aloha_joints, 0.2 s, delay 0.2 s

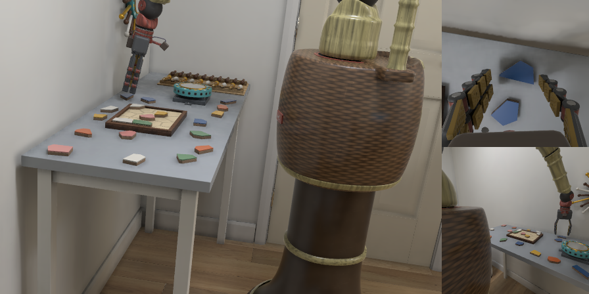R joints 38 50 26 63 12 32 -45, 635 -441 51, 19 -1 -98, -5 -100 0, 76. Torso joints 308. Base. Camera 601 1467 457, -15 -94 -30, -99 13 10
[0.671, 0.877, 0.453, 1.106, 0.205, 0.553, -0.790, 0.57, 0.308, 0.000, 0.000, 0.000]

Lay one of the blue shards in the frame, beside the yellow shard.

[0.671, 0.919, 0.454, 1.078, 0.210, 0.539, -0.797, 0.57, 0.308, 0.000, 0.000, 0.000]
